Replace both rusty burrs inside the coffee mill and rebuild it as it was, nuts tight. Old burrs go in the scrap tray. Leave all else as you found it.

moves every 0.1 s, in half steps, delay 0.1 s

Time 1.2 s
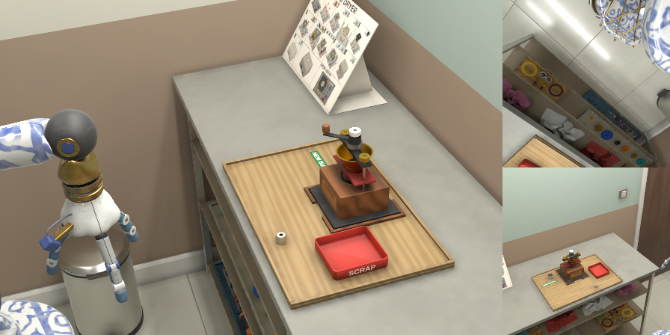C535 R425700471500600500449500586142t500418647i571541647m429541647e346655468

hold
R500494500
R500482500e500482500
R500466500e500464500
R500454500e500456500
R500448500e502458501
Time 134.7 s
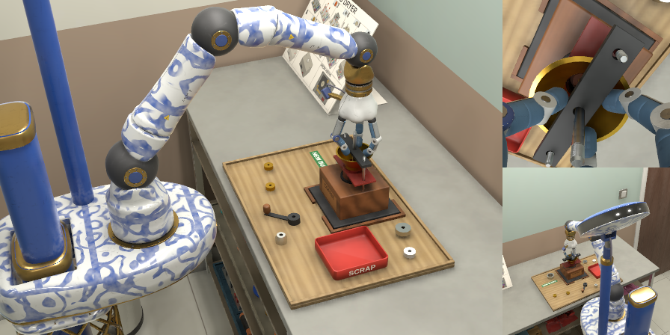C535 R546737604500600500596500530033t500474647i518512648m478513647e472649582

Ri494495499
R498500499i494495499
Ri493494499
Ri493493498
Ri493492498
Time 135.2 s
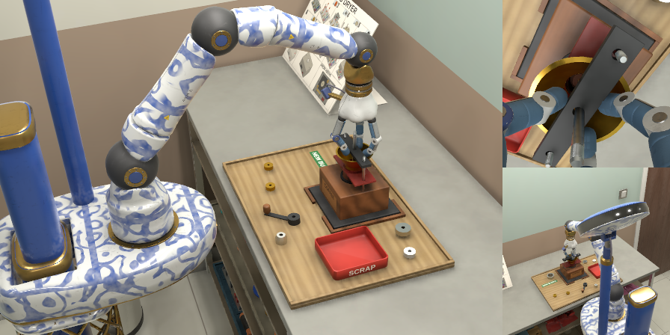C535 R546737604500600500596500530030t500474647i513511649m478513647e472649582

Ri492492498
hold
Rt500502499m501499500
Rt500505498i493491494m505497498
Rt500509497i489489491m509495496
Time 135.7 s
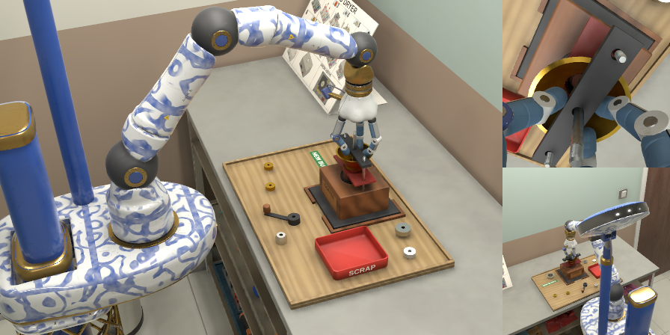C535 R546737604500600500596500530028t500474647i510511650m478512647e472649582

Rt500510496i487487490m511494495
R500496498m508495497
R500492498t500510496i491487493m504495498
R498482499i493487494m501495499
R497470497i494487494m500495499
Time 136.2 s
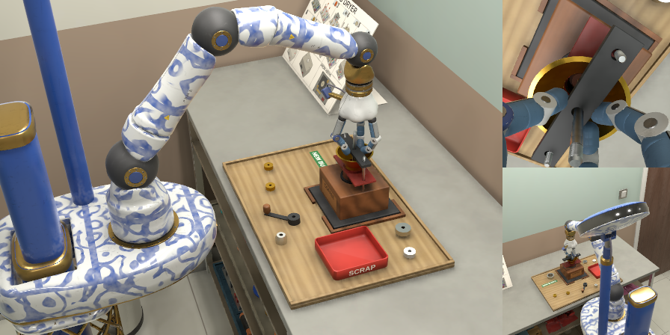C535 R546736604500600500596500530020t500475646i505510646m486510644e471649582

R497462497
R498458499i495486494m500494499
R498456499
R497456497
R494458500i496485495
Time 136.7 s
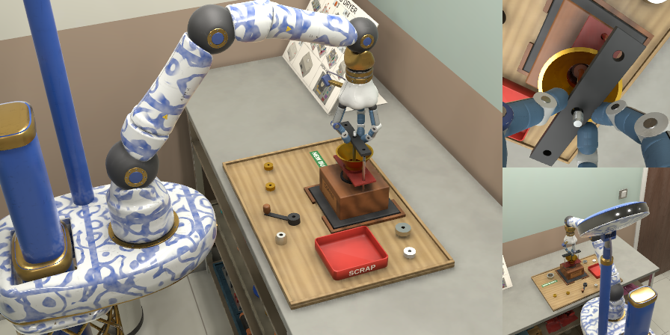C535 R546726604500600500596500530020t500475646i505510646m485510645e469647582

R488456503500502500500
R470464514500506500500
R450482529500510500500t500512496i498486496m500496499
R432506540500512502500
R423526545500512502500
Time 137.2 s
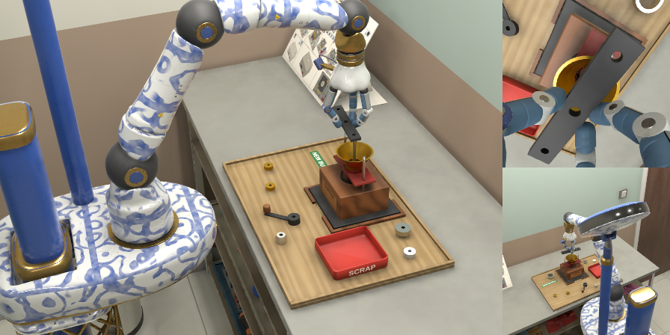C535 R538719609501600500597499524020t500473647i504508646m485508644e461642582

R419540548500512500500
R419548548500510500500
R421554545500508502500
R425560544500508502500t500514495i498488496m499496500
R428566541500508502500
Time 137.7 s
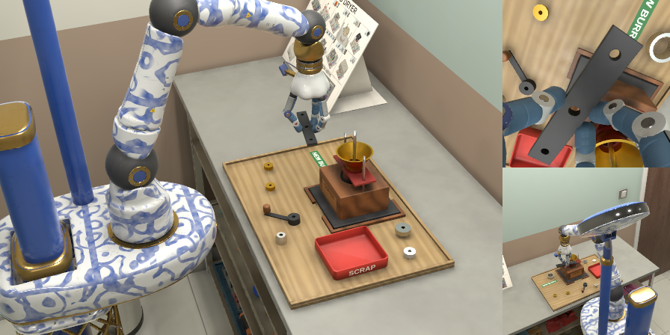C535 R516732621500600500599500515020t500473647i504508646m485508644e451638584

R432572540500508500500
R439576536500508500500
R448584530500508502500
R458588523500508502500
R469588516500508500500
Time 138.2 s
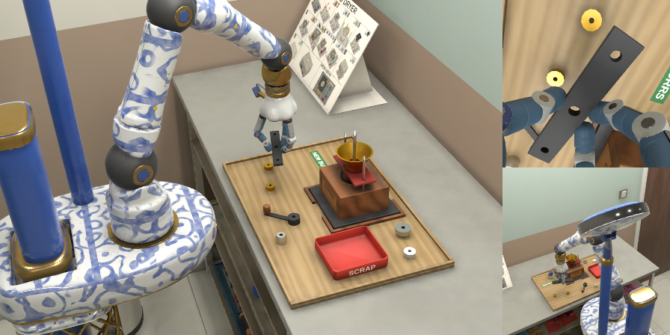C535 R499754631500600500600500507020t500473647i504508646m484508645e453641591

R480578511
R491558504502504500500
R496538501
R498520500
R500508500
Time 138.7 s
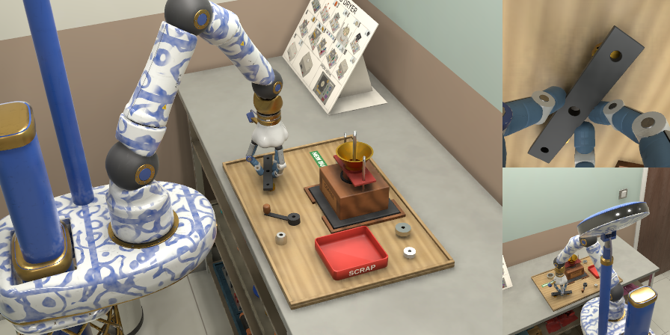C535 R495771633500600500600500503020t500473647i504508646m484507645e458646598

hold
hold
Rt500510496i499491497m499497499
Rt500504499i500497499m500499500
Rt500499500i501500500m499500500
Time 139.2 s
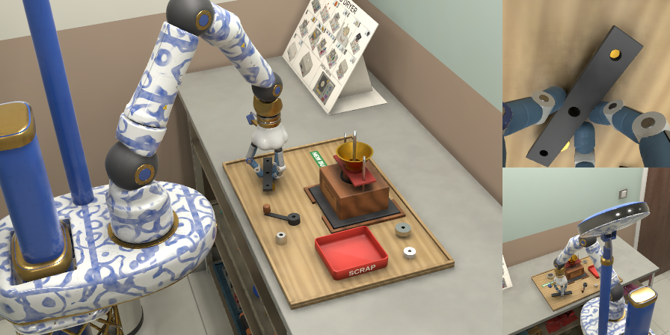C535 R495771633500600500600500503020t500472647i504508646m484508644e458646598

R502500500t500499500i501501500m499501500
R500496500t500498500i502501500m498501500
R500492500t500498500i503501500m497501500
R500480500500498500500t500495499i508502500m494503500
R502462500500496500500t500491499i518506500m489507501
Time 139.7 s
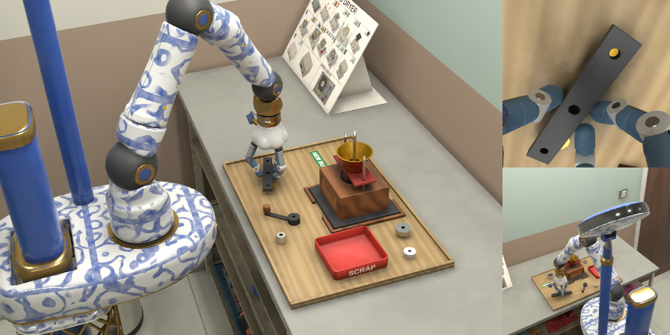C535 R496770633500600500600500503027t500469647i507510646m481509645e457645597

R501436498500492500500t500487499i525510500m485510501
R503416497500488500500t500485500i526512501m483511502
R507404494500484500500t500483500i523511500m482511501
R511398493498480500500t500482500i520510500m482511501
R516396492498478500500i515508500
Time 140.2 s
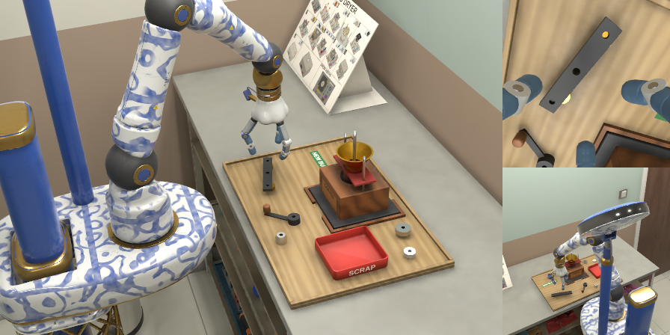C535 R497747632501600500599499516083t500446647i540524647m458524647e447638587

R522396488500478502500t500494500i509505500
R527398483500476502500t500501500
R534400479498474500500t500503500
R543406475498472500500t500503500
R552414470500468500500
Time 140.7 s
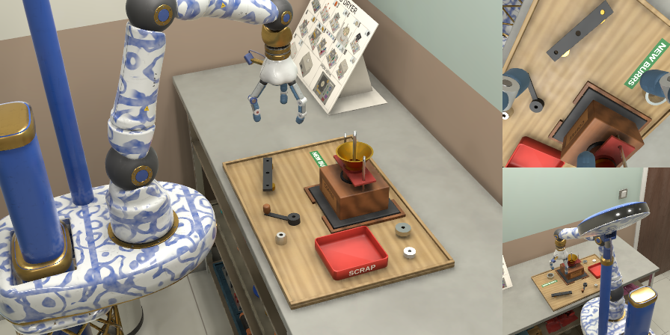C535 R505719627500600500592500539098t500442647i549528647m451528647e442635581

R563424463500464500500
R570436459498462500500
R579454453498460500500
R586474449500456500500
R588502449500454498500
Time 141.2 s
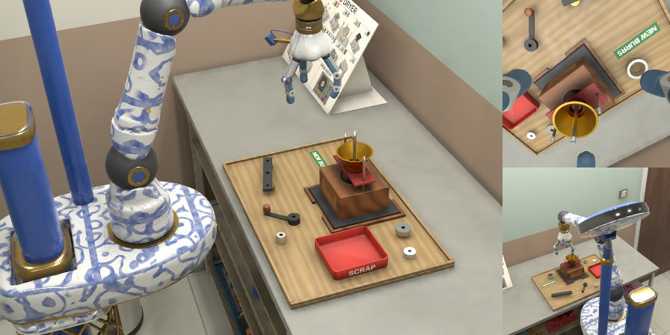C535 R524703616499600500572500570098t500443647i549528647m451528647e452638581

R584528450500452498500
R572554457500452498500
R559574464500454498500
R541584475500460498500
R527584483500466498500
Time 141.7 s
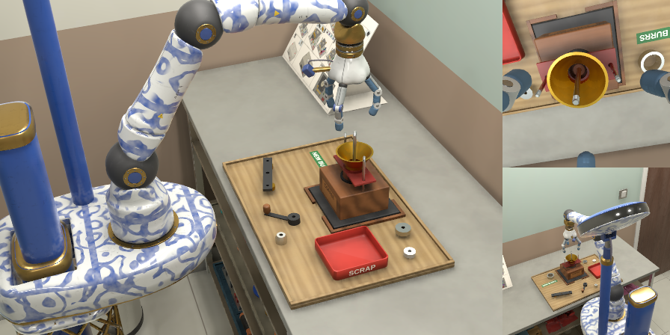C535 R542719605500600500536500593098t500443647i549528647m451528647e466645579

R514566490500476498500
R507542496500486500500
R502520500500494500500
hold
hold
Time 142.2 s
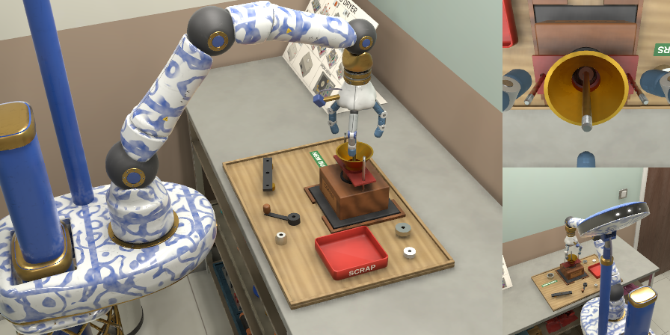C535 R545729604500600500523500597098t500443647i549528647m451528647e470648579

hold
R500508500
R500518500
R500532500
R500542500
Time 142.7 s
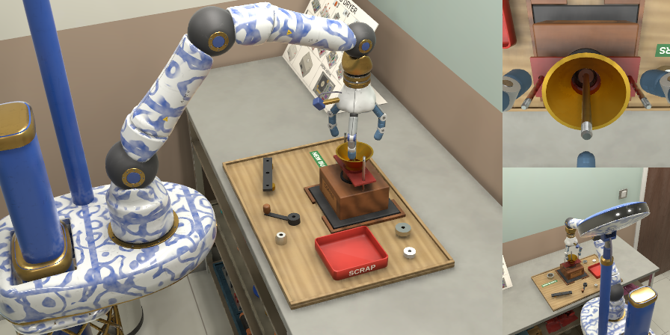C535 R544733604500600500523500597098t500443647i549528647m451528647e471648579

R500542500502498500500
R500536500
R500524500
R500514500
hold
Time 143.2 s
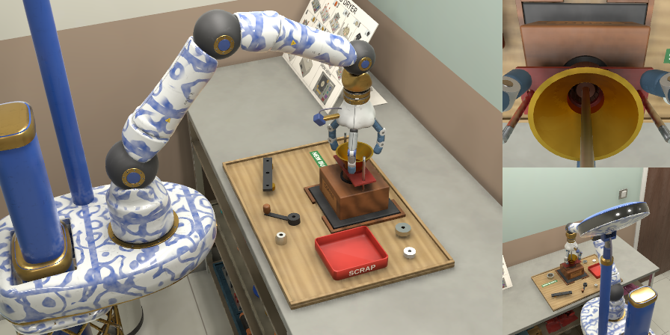C535 R545742604500600501522500597098t500443647i549528647m451528647e473650579

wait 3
Rt500502500i498499500m502499500
Rt500508500i493496500m507496500
Rt500511500i490494500m510494500
Rt500510500i490494500m510494500
Rt500504500i496497500m504498500
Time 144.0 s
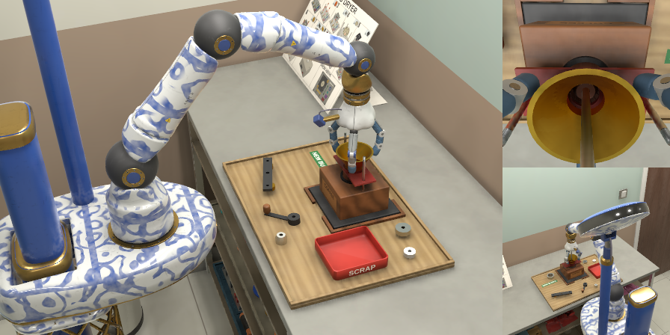C535 R545742604500600501522500597078t500453647i541524647m459523647e473650579

Rt500504500i496497500m504498500
Rt500502499m503499499
Rt500505499i493496499m507496499
Rt500505499m507496499
Rt500506500i492496499m508495499
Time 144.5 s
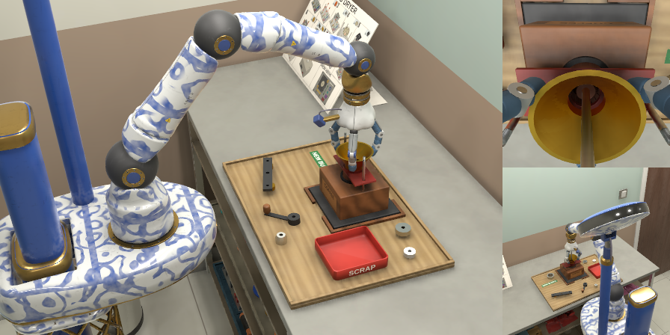C535 R545742604500600501522499597070t500456646i537521647m463521646e473650579

hold
R500492500
R500480500i495497499m504498499
R498464500t500502499i497498499m503499499
R498452500t500501500i498498500m502499500
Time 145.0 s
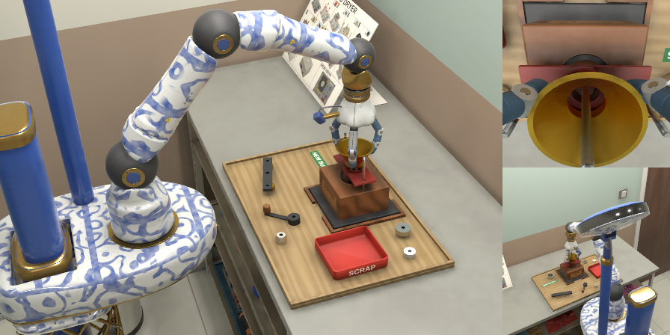C535 R545738604500600501522499597066t500458646i535520647m465520646e472649579

R500446498t500499500i499499500m501499500
R500442500m501500500
R500442500m501500500
R500442500i499499500
R498442500m500500499
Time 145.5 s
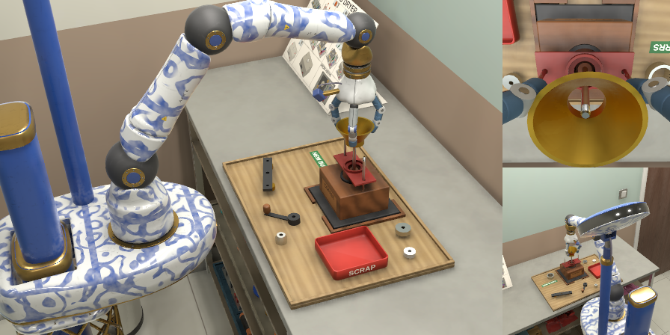C535 R544722604500600501523499597068t500457646i536520647m464521647e469646578

R495444505498498500500
R487462522498496500500i500500499
R479488540500494500500t500501500i498499499m502499500
R468520560500492500500t500503500i496497499m504498500
R461546572500492500500t500504500i494496499m506497500
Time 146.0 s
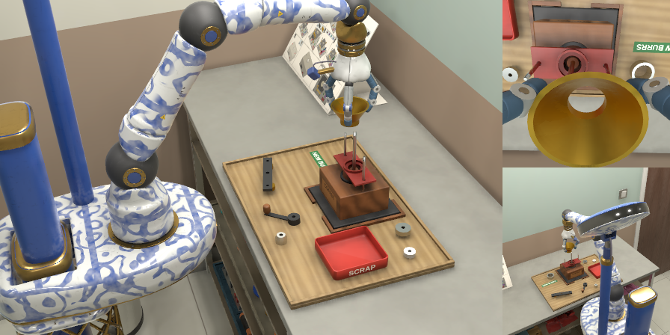C535 R540716612500600500518500598067t500457646i536520646m465521646e466645581

R458562577500494500500t500504499
R458566577502494501500t500502499i496498499m503498499
R457568575502494501500t500501500i497499500m502499500
R459570574500494500500t500500501i498499500m501499500
R459572573500496500500t500499501i499499500m501500500
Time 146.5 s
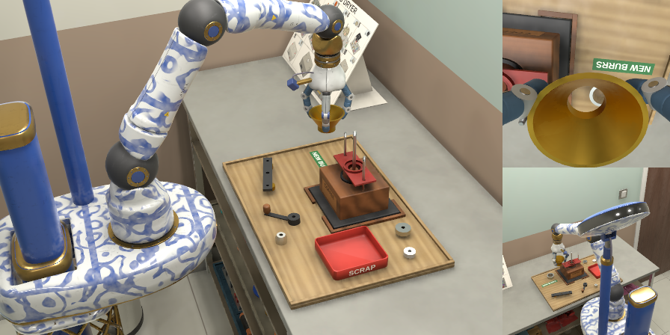C535 R528735633500600500512500599067t500458646i536520647m465521647e466647589

R460574570502496500500m501500500
R464576567502494500500i499499500
R464578563500494500500m500500499
R469580555500494500500
R474580544502494500500i500500499
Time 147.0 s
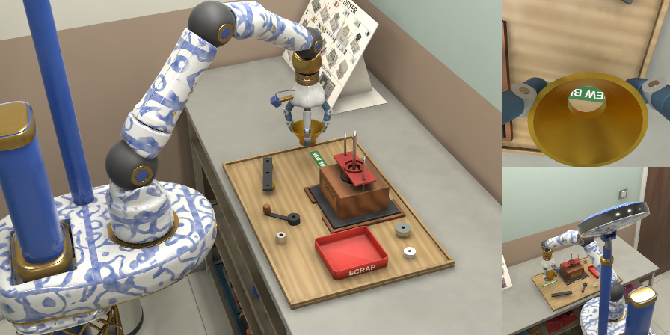C535 R518757651500600499507501600068t500457647i536520647m464521646e470654600

R484568527502494500500
R491550515
R497528505t500502499i497498499m502498500
R500514500t500504499i494497499m505497500
Ri493496499m506496499
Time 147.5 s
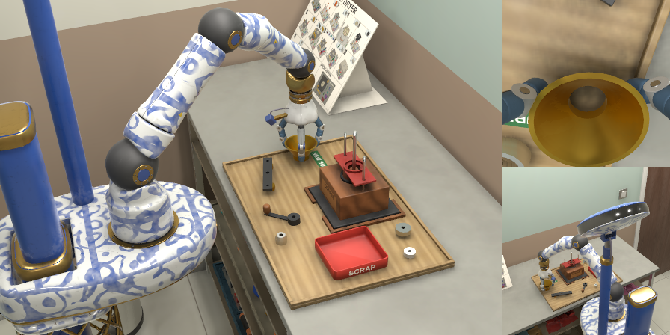C535 R516769655500600500504500600067t500458646i536520646m464521646e473660605

Rt500504499
Rt500503500i496498500m504498500
Rt500502500i497498500m503499500
Rt500501500i498499500m502499500
Rt500500499i499499500m501499500
Rt500499500i500500499m500500499
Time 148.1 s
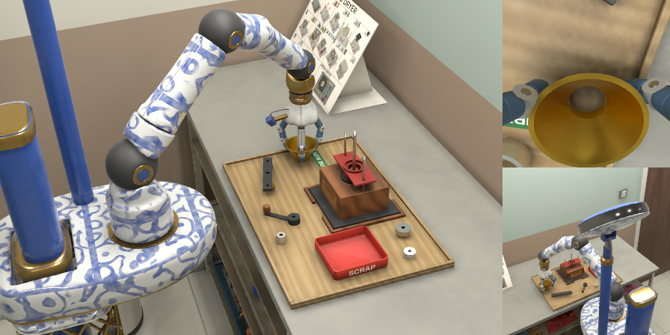C535 R516769655500600500504500600066t500459646i536520646m465520647e473660605

Rt500499500i501500500m499500500
Rt500498500i501501499m498501499
R500496500t500497500i502501500m498501500
Rt500494500i505503500m494503500
Rt500489500i511507500m490506500
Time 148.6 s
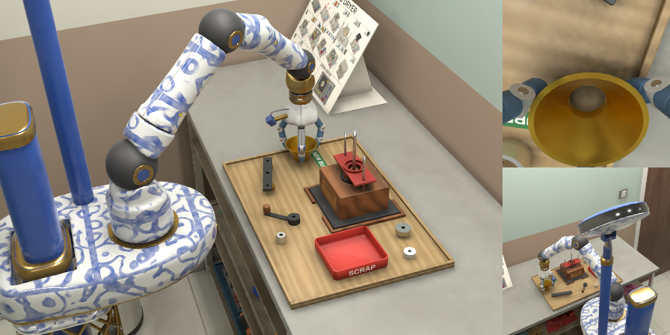C535 R516769655500600500504500600071t500456646i538521646m462521646e473660605

R500498498t500485500i514509500m486508500
R500490498t500482500i516509500m484510500
R500480500t500482500i516509500m484510500
R500462500500502500500t500482500i516509500m484510500
R500442498500506500500t500483500i515509500m484509500
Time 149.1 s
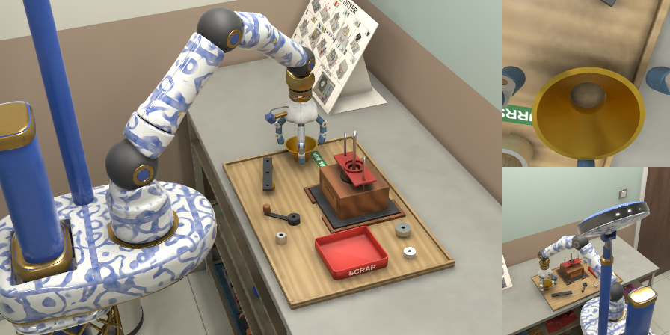C535 R516765655500600500504500600118t500432646i558533647m442533647e471657604

R500420494501512498500
R503404489501518496500i505503500m495503500
R506398482501522496500
R508396475501526496500
R513398462503530495500
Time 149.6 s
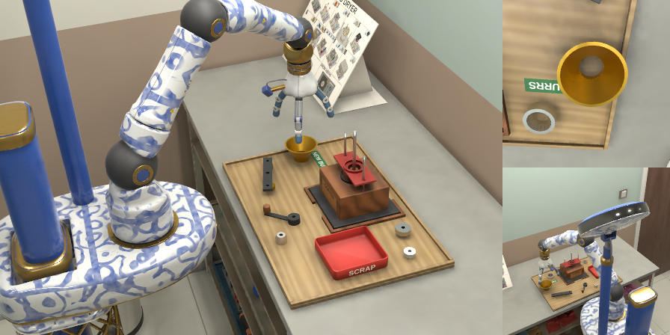C535 R517741652504600502520498598142t500418646i571541647m429541647e462647596

R516402450503532495500
R521412439503534495500
R525426428505538495500
R528442416507540494500
R531458405507542494500
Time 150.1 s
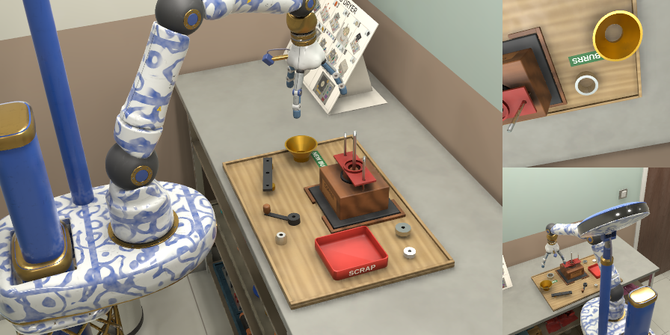C535 R523717636510599504551491586142t500418646i571541647m429541647e451639585

R533480403507544494500
R532502401506546492500
R531530405508548492500
R528552414511548493500
R522570434511544493500
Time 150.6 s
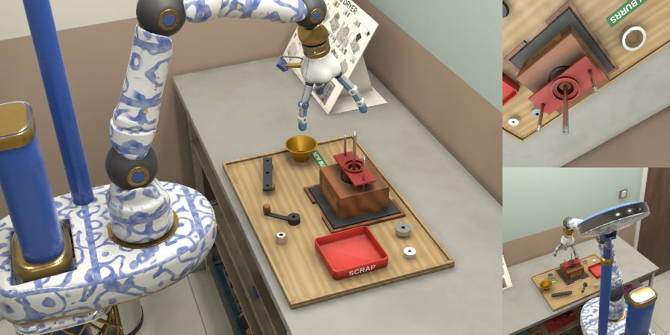C535 R532718610519598506581481555142t500418646i571541647m429541647e447636577

R515578455511540493500
R508566475507530496500
R503544487505518497500
R499520496501508498500
hold
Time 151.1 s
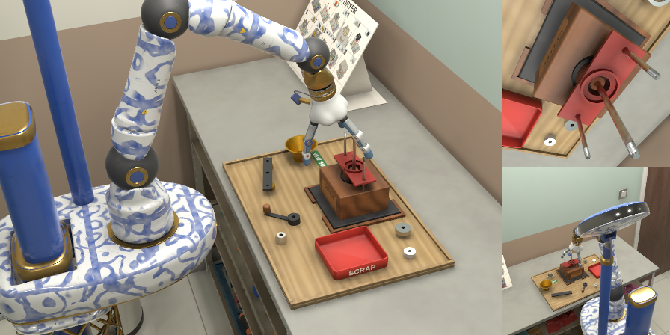C535 R535734601525597508592474528142t500418646i571541647m429541647e449637577

R500500500500500500500
hold
R500500500
Rt500495498i504503498m496502498
Rt500494497
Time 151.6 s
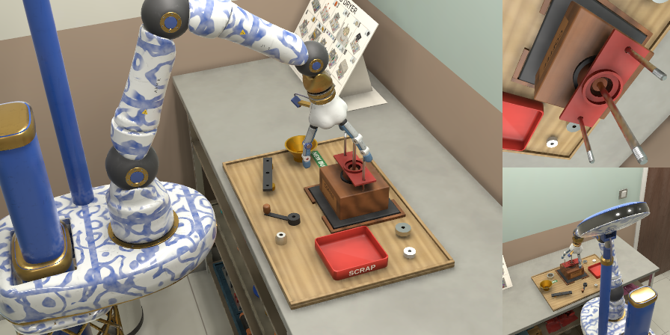C535 R535734601525597508592474528142t500418646i571541647m429541647e449637577

Ri504502498m496502498
Rt500494497i504502498m496502498
Rt500494497i504502498m496502498
Rt500495497i504502498
Rt500495497i503502498m497502498
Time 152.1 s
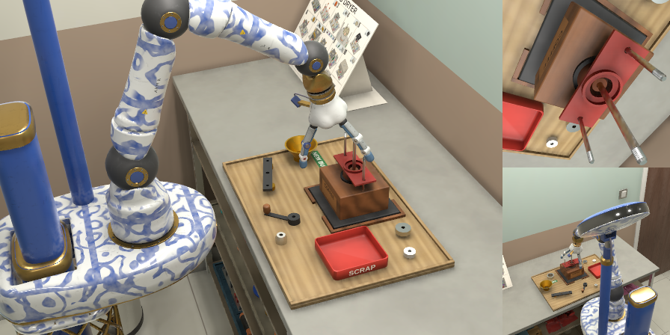C535 R535734601525597508592474528142t500408642i577545644m423544644e449637577

Rt500495496
Rt500495496
Rt500495496i501501499m499501499
Rt500494496
Rt500494496
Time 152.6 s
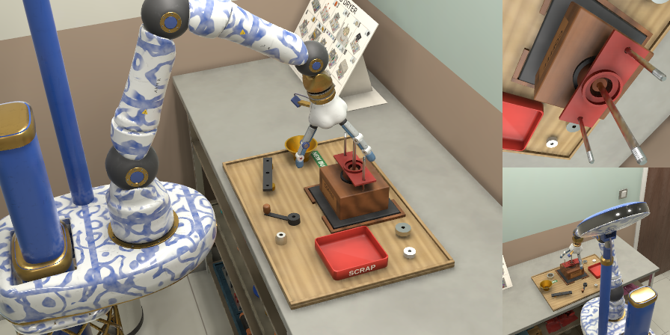C535 R535734601525597508592474528142t500401636i579546642m421546642e449637577

Rt500494496
R500502500t500491492
R500508500t500492493
R500518500
R500536500
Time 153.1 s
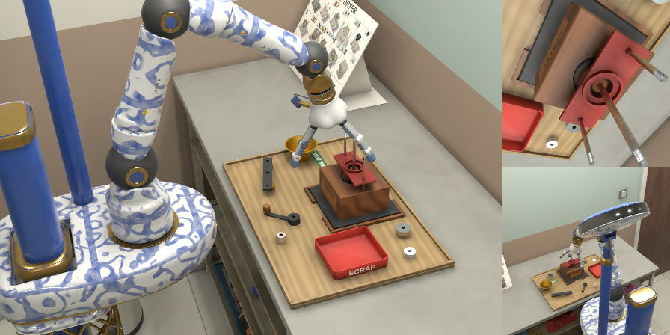C535 R535736601525597508592474528142t500389627i580547641m420546642e450637578

R500550500
R500556500
R500556500
R500548500
R500536498
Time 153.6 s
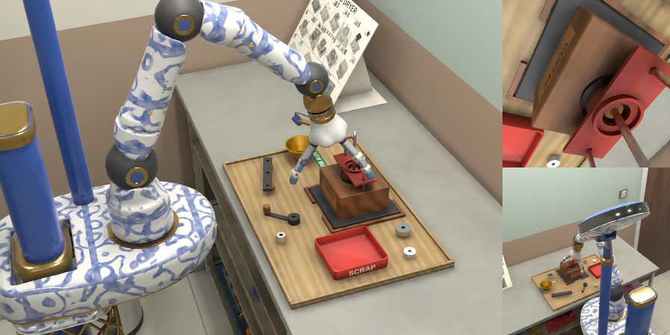C535 R535750601525597508592474528142t500388626i580547641m420546642e457640580

R500524500
R500514500
hold
hold
hold
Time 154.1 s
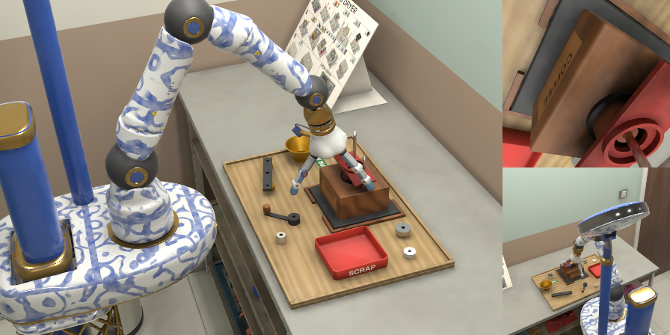C535 R535754601525597508592474528142t500388626i580547641m420546642e459641580

R500500500
Ri494496504m506497504
Ri490494504m509494504
Ri491494504m509495504
Ri493496503m506496502
Ri490495503m508496502
Ri487495504m510496503
